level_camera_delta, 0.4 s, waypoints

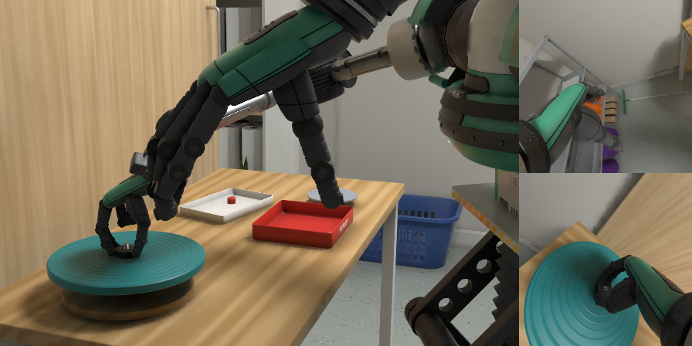R -224 408 1114, 2 100 0, -94 1 35, 30, tips 20 25 124, 23 70 125, 5 71 125, -9 40 60, -21 40 54. L -8 142 496, 0 100 0, 100 0 5, 96, tips 15 12 123, 21 -106 124, 4 -106 125, -13 -107 122, -28 -104 102. Base. Camera 1292, 0 25 97, 100 1 0

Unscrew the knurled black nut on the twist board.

R500500500500500500514t498492500i500507500m501507499r500500502l500500502 L500500500 B500500500
